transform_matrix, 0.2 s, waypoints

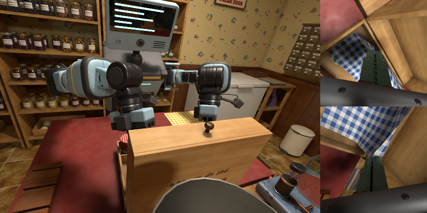R 711 -104 162, 41 11 -90, 64 67 37, 1. L 711 119 160, 42 -10 -90, 65 -67 37, 1. Base. Camera 1013 -182 468, -83 34 -45, 33 94 11
right matrix: -0.648 0.640 0.413 0.711 0.732 0.673 0.106 -0.104 -0.210 0.371 -0.904 0.162; gripper: 0.001
left matrix: 0.640 0.646 0.416 0.711 0.739 -0.666 -0.103 0.119 0.210 0.373 -0.903 0.160; gripper: 0.001
base: 0.000 0.000 0.000

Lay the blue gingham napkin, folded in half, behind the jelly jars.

right matrix: -0.649 0.643 0.406 0.713 0.732 0.674 0.103 -0.103 -0.208 0.364 -0.908 0.148; gripper: 0.000
left matrix: 0.642 0.649 0.409 0.712 0.739 -0.665 -0.106 0.118 0.203 0.371 -0.906 0.147; gripper: 0.000
